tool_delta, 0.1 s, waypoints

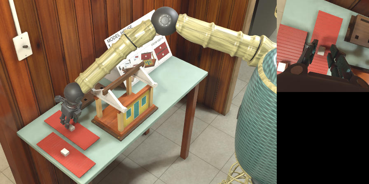R -325 1232 1177, -24 95 20, 64 0 77, 40. Camera 1302, 0 67 75, 100 0 0

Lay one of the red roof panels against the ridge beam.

R498500502500500500500
